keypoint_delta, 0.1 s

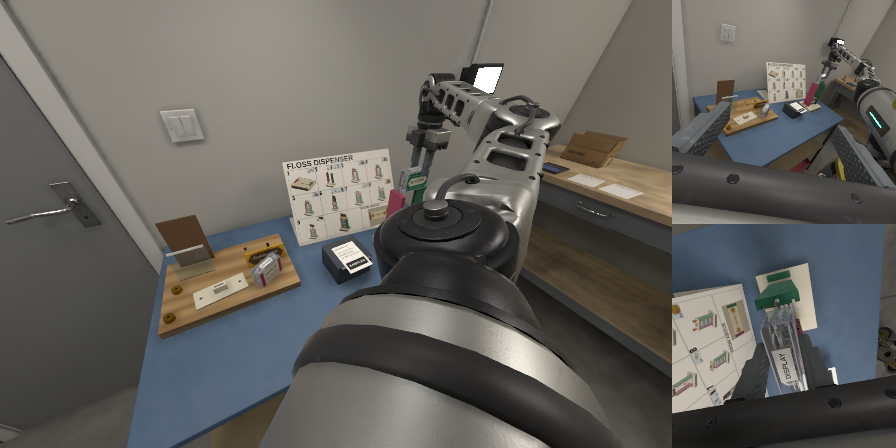R 249 271 635, 0 100 0, 44 0 -90, 32. L -406 63 -175, 34 16 93, 94 -7 -33, 110. Base. Head -66 37. Camera 559, 0 60 80, 100 0 0

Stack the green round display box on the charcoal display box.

R500508500502500496498500504 L500500500 B500500500 E501500
